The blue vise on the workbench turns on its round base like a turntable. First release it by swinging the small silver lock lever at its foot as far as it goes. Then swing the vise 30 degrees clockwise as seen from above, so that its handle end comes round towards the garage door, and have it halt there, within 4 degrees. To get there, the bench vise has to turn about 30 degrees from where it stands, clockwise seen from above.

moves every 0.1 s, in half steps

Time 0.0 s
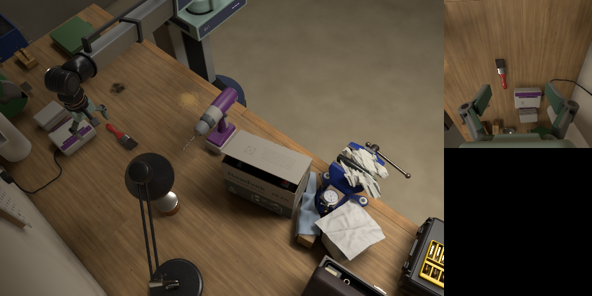C559 R368745424500600500431500428096e376696446

R500500500500500500460
R520496501498502498460
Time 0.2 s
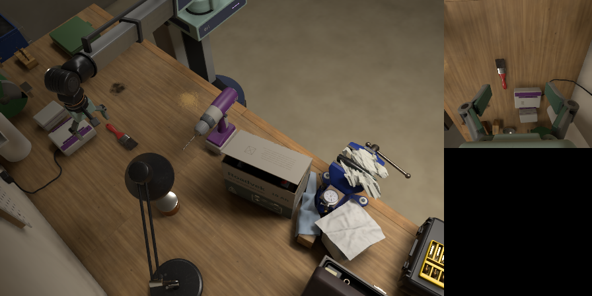C559 R368745424500600500431500428095e376696446

R551490504496504497460
R590484507491508495460
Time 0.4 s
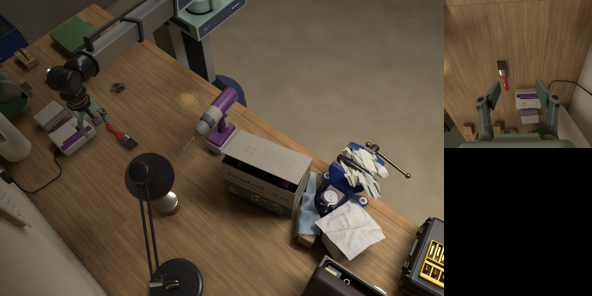C559 R372745424501600499430500428054e378696447

R622478509487512496460
R640476510485514494460
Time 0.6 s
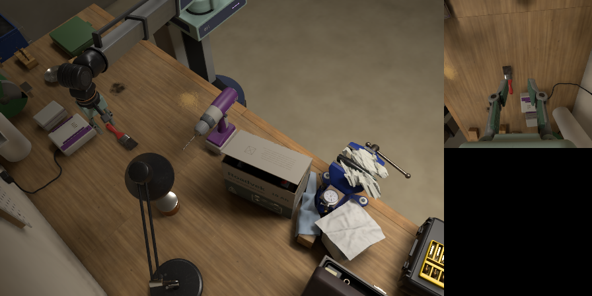C559 R381743425502600495428498431027e385695449

R651472511485514492462
R653472513485514492500
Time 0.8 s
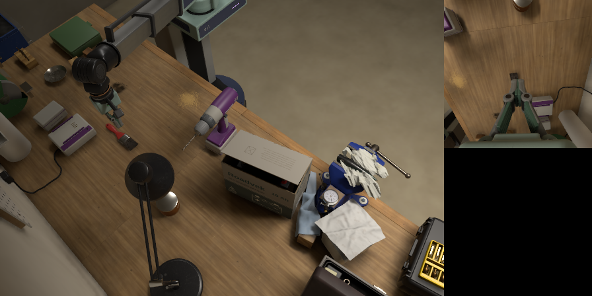C559 R392741425503600491425497434000e394693452

R653472513485514492500
R655472510485514492500
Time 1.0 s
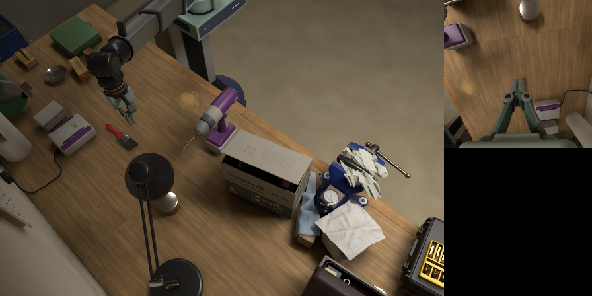C559 R404739426505599487423496437000e404692456

R655472510485514492500
R653472511485514492500
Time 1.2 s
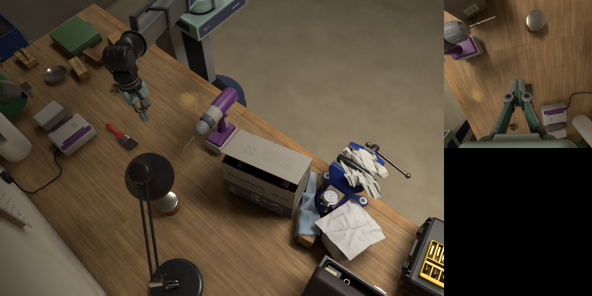C559 R416737427506598483420494440000e414690459

R655472510485516492500
R655472512485516492500
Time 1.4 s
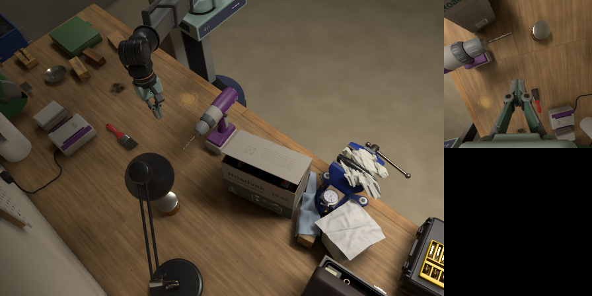C559 R428735427507597479418494443000e424689462

R655472512485514492500
R655472512485514492500
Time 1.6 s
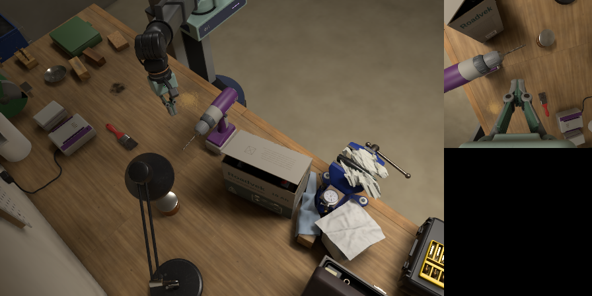C559 R439732428508596474415493447000e434688465

R655476510485514490500
R654480508485514490500
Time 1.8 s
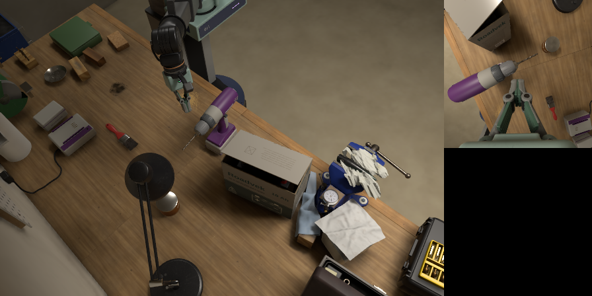C559 R451731429509595470413493451000e444687468

R654482508483514490500
R654486508483514492500
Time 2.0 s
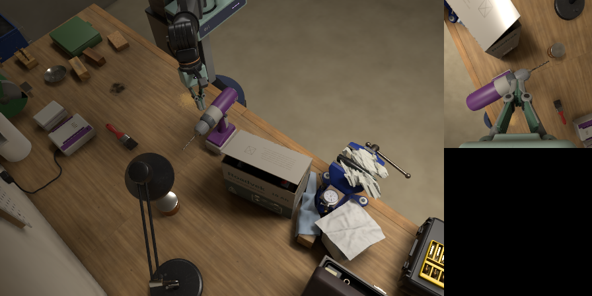C559 R463729429510593466411493454000e453686471

R656490508483516492500
R656496506483516492500
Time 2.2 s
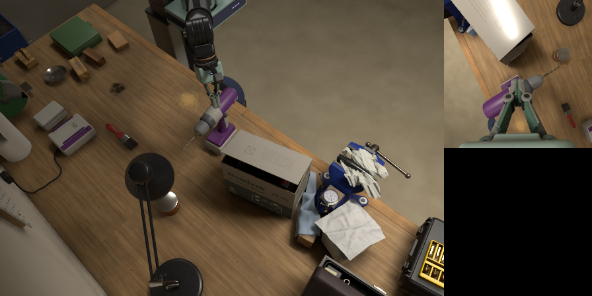C559 R475728430510592461409492458000e464686474

R658502504483516490500
R656510502483516490500
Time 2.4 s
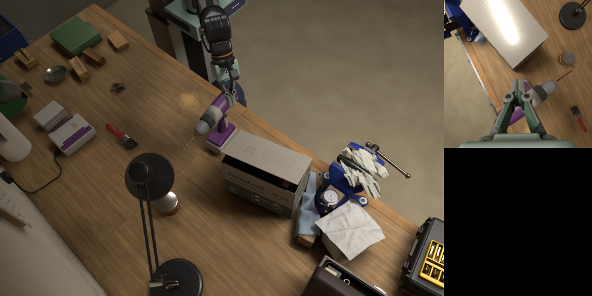C559 R487729430510590457408493463000e474687476

R655518500483516490500
R653526498483514492500
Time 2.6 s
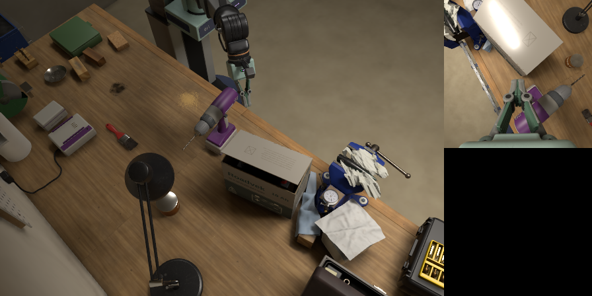C559 R499730430510587452406493467000e484689479

R651536497483514492500
R648546493485514492500
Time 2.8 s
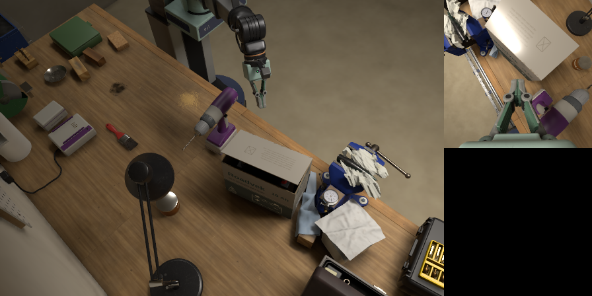C559 R510733429510585448405493471000e494693481

R644556492485516490500
R640568488485516490500
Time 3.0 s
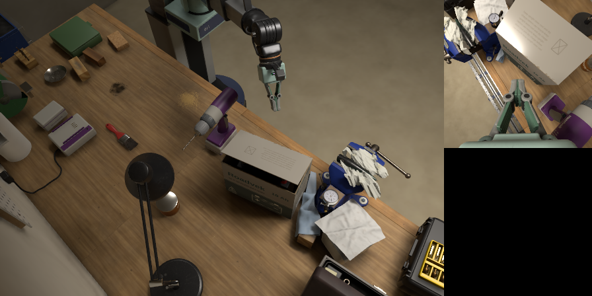C559 R521737429509582444403495475000e504697482

R633578487483514492500
R629586485483514492500
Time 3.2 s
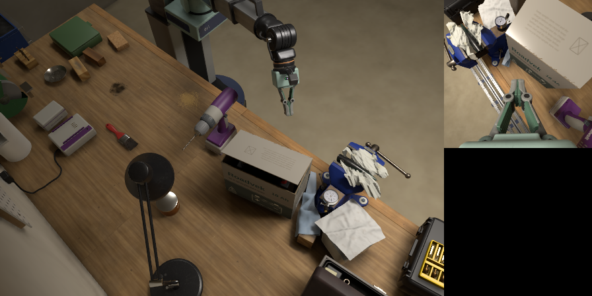C559 R531743427509580440402496480000e514703483

R627590484483514492500
R625592482485514492500
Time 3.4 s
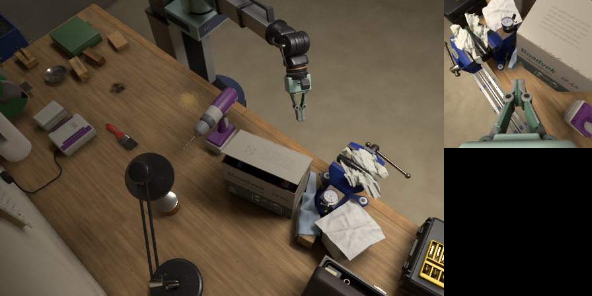C559 R538748426508578437402496483000e523711483

R623592482485514492500
R611582484487512494500
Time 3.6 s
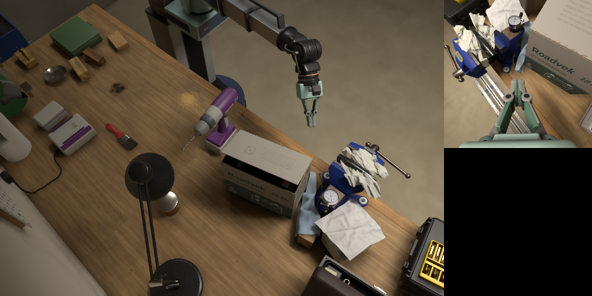C559 R550757424507574433401498488000e532718483

R595570488489510493500
R567550491491508495500
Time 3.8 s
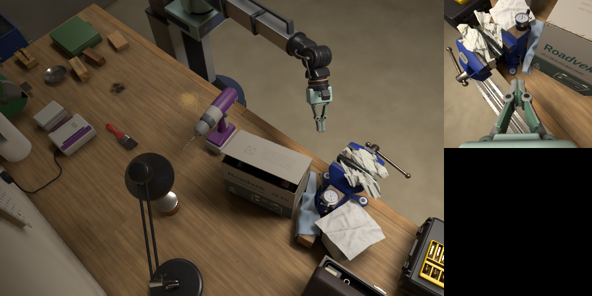C559 R558762423506572431400499490000e539725483

R540530495
hold
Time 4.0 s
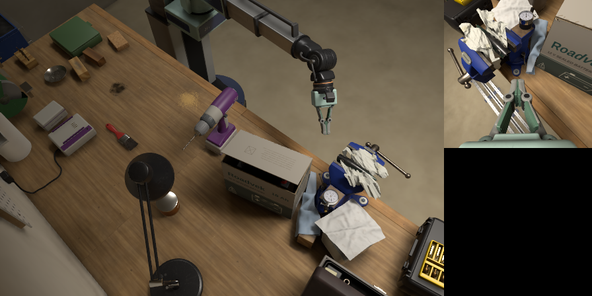C559 R561765423506571430400500492000e543728483

hold
hold
hold
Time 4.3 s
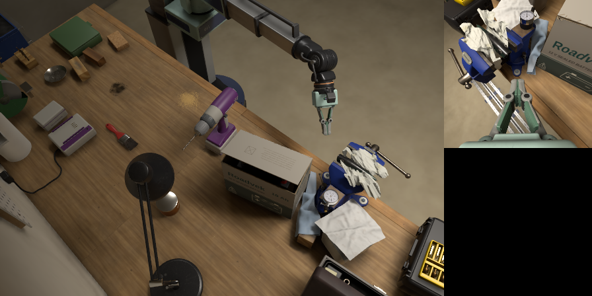C559 R561765423506571429400500492000e544729483

R500524482
R497552462
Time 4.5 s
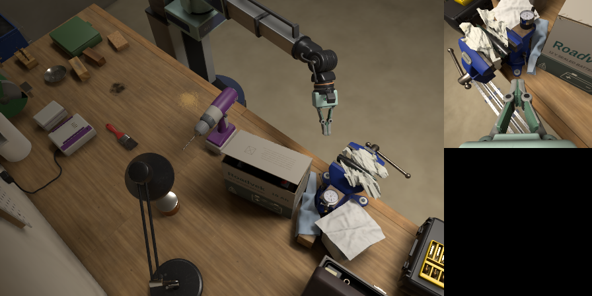C559 R561766422506571429400500492000e544729483

R496580440
R497596426500498500500
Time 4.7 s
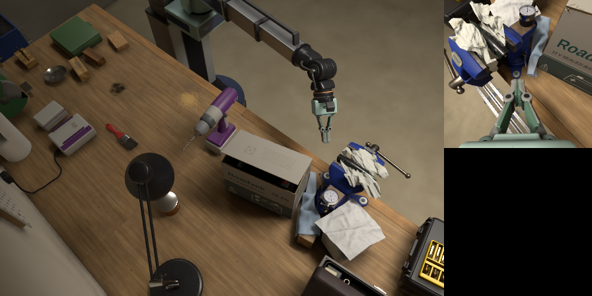C559 R561772417506571430400500492000e544734479

R498598424
R498596424
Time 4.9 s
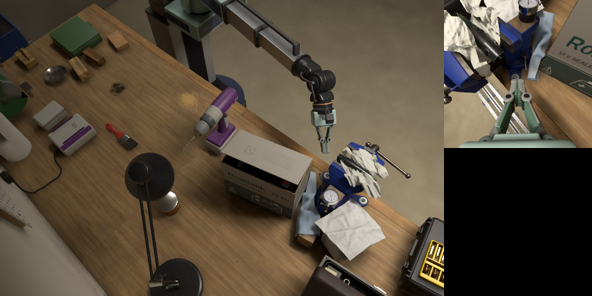C559 R560780411506571430400500491000e544740474

R500582434
R501568443
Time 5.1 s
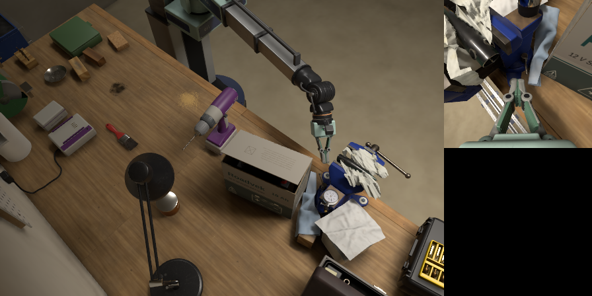C559 R561786406506571430400500491000e544746469

R502554451
R499544458
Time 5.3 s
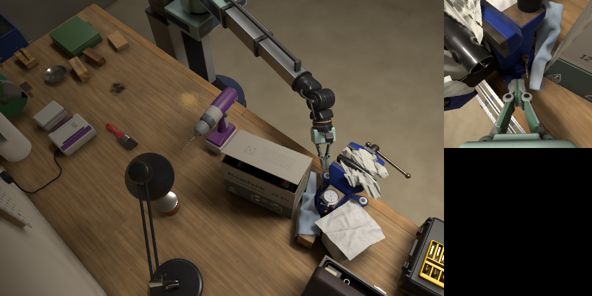C559 R561791402506571430400500491000e544751465

R490530467
R479518478500502500500
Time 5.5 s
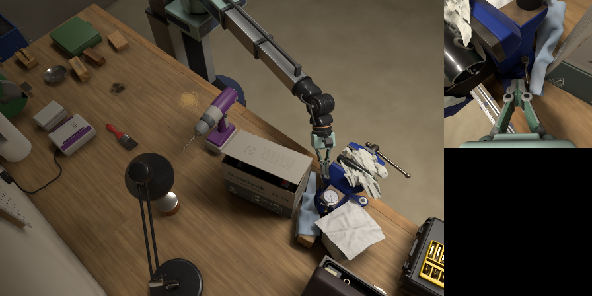C559 R560793400506571430400500491000e544753462

R472508487500506500500
R466504490500510500500
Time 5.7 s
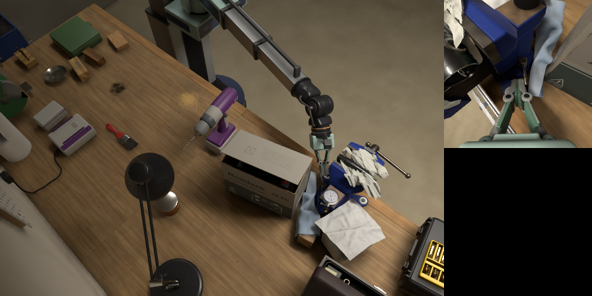C559 R559793399506570429400500492000e543754461

R460504487500512500500
R453504482500514502500
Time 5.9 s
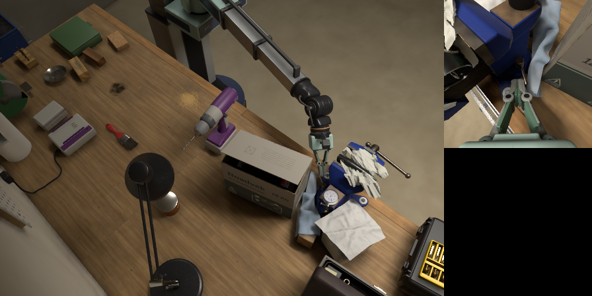C559 R558793399505570429400501494000e543754461

R455504478500514502500
R458504473500514502500
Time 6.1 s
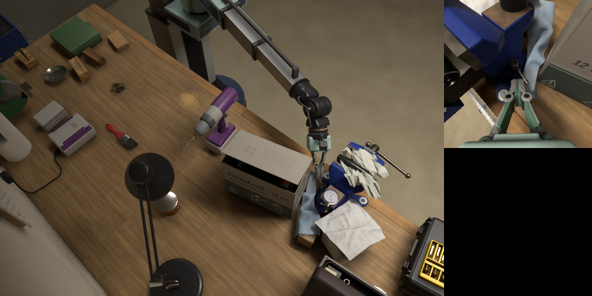C559 R555793398502570429400500497000e542754460

R460504469500514502500
R463504464500514502500
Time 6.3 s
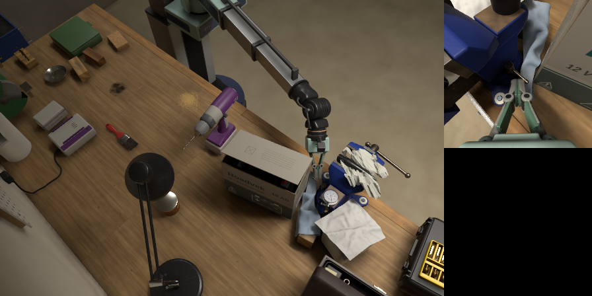C559 R553793396500570429400500500000e541754458

R467504462500514502500
R471504461500514500500
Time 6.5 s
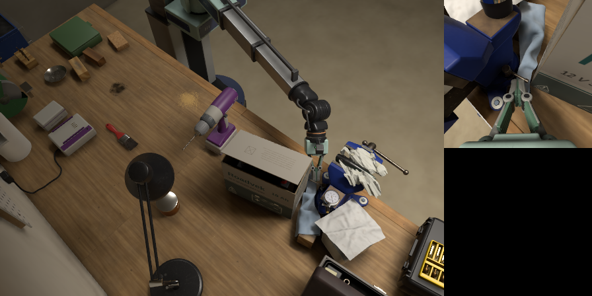C559 R552793394498571429400500503000e541754456

hold
R483504476
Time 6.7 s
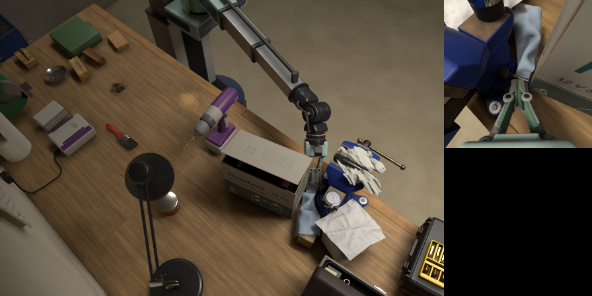C559 R550793392497570429400500505000e541754455

hold
R488504487
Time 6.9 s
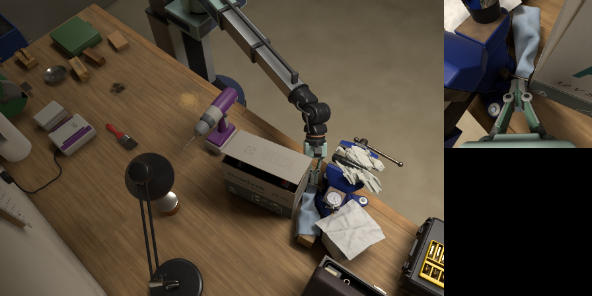C559 R550793392496570429400500506000e540754454

hold
hold
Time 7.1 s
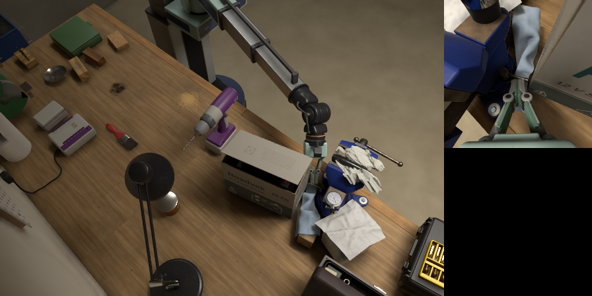C559 R550793392496570429400500506000e540754454

R492494517497494508500
R495484543494486519500
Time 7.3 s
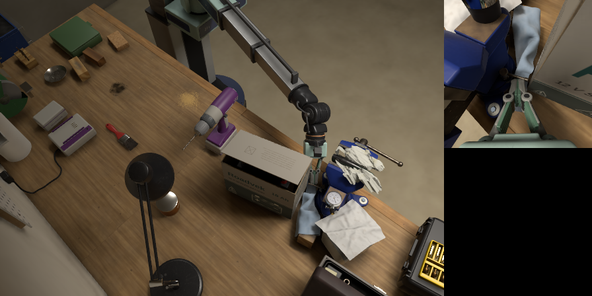C559 R550793392496570429400499504000e540754454

R501476570491476527500
R513474585490470534500
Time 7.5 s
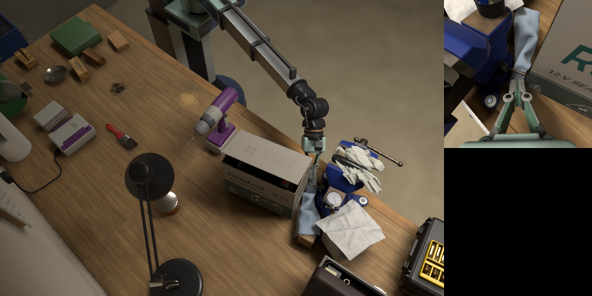C559 R549791397495568427400492498000e540753459

R523480586488468536500
R524488578489466538500
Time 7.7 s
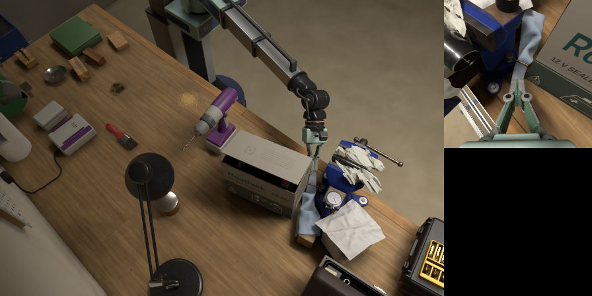C559 R551789404495566425402482490000e541753467

R529496571489466538500
R530500565489464538500
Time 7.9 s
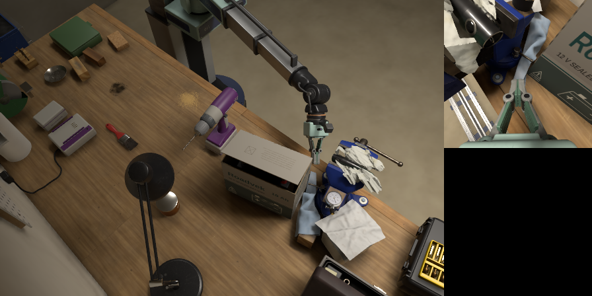C559 R553789410496563422406472482000e542754473

R532502562489464538500
R532504560489464538500
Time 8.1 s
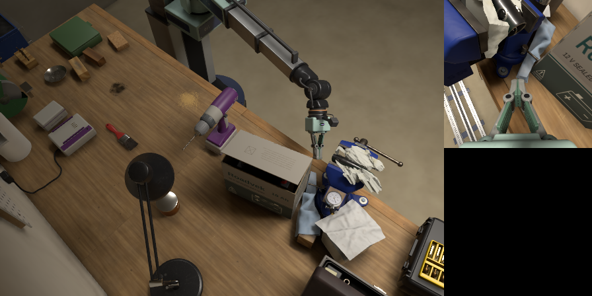C559 R555789413497561421410464476000e544755479

R534504558489466538500
R535504556489466538500
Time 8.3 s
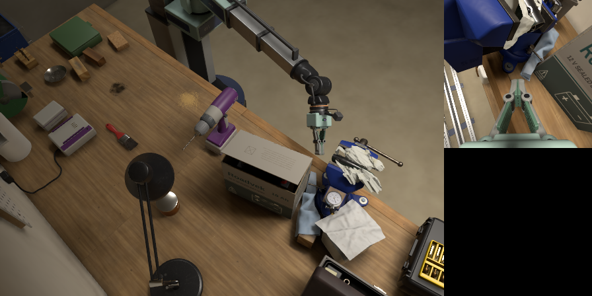C559 R559790419499558418418452467000e545757485

R541502549489466538500
R544502541489466538500
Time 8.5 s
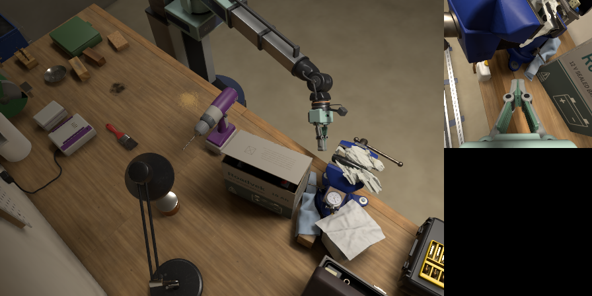C559 R561790422500556417425446463000e546758489

R557502523489466538500
R567504502488466536500
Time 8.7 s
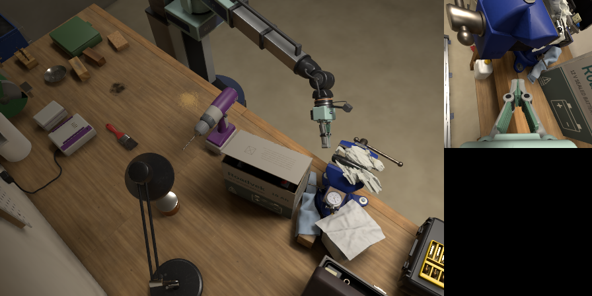C559 R565790424502554416434437459000e548759492

R576502478490470532500
R578502466491476527500
